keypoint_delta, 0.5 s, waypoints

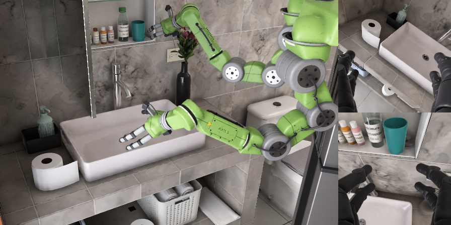R -40 447 1718, -55 50 66, 76 -1 64, 73, tips 18 -45 146, 18 44 147, -18 44 147, -18 -44 147. L -95 626 1084, -67 52 53, 45 -29 85, 126, tips 18 74 147, 18 -74 147, -18 -74 147, -18 74 147. Camera 945, 1 46 89, 100 -3 0

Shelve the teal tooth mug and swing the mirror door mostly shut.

R551522489503500504496500498t500500500i500500500m500499500r500499500 L494486489517541476496471528t500486500i500516500m500516500r500484500
